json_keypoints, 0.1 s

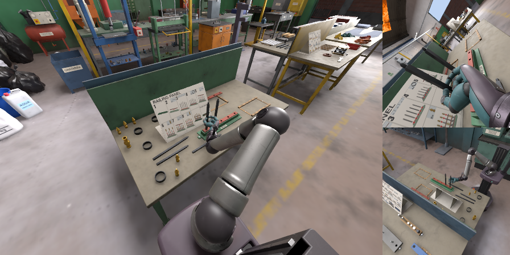R 552 -334 156, 100 3 0, 3 -100 -6, 0, tips 17 35 107, 19 57 109, 5 41 64, -10 43 56, -22 42 51. Base. Head -31 45. Camera 11 109 753, 61 -36 -71, -52 -86 0
{"arm": {"points": [432.2, -337.7, 156.1, 551.9, -324.1, 156.9, 552.5, -344.0, 155.8], "thumb": [16.6, 34.8, 106.6], "index": [18.7, 56.9, 108.9], "middle": [5.4, 40.8, 63.6], "ring": [-10.2, 43.0, 55.8], "little": [-22.0, 41.8, 50.5]}, "base": [0.0, 0.0, 0.000], "head": [-0.542, 0.784]}

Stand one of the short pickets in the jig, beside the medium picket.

{"arm": {"points": [432.3, -340.9, 151.0, 552.0, -327.2, 151.6, 552.6, -347.1, 149.9], "thumb": [20.6, 57.5, 91.6], "index": [23.7, 34.8, 91.6], "middle": [5.4, 40.7, 63.6], "ring": [-10.6, 42.5, 55.7], "little": [-21.7, 41.8, 50.4]}, "base": [0.0, -0.2, 0.000], "head": [-0.541, 0.785]}
